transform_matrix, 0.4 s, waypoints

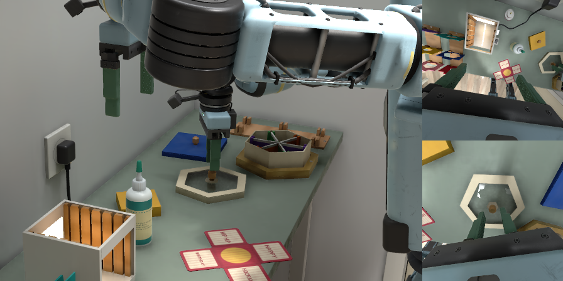R 451 -186 62, -1 0 -100, 49 -87 0, 34. L 455 213 324, 0 0 -100, 0 -100 0, 110. Base. Camera 12 1142 661, 30 -88 -37, -94 -33 4
right matrix: 0.871 0.490 -0.011 0.451 0.490 -0.872 -0.001 -0.186 -0.010 -0.005 -1.000 0.062; gripper: 0.034
left matrix: 1.000 0.001 0.000 0.455 0.001 -1.000 0.000 0.213 0.000 0.000 -1.000 0.324; gripper: 0.110
base: 0.000 0.000 0.000

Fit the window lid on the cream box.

right matrix: 0.871 0.491 -0.011 0.451 0.491 -0.871 -0.001 -0.185 -0.010 -0.004 -1.000 0.030
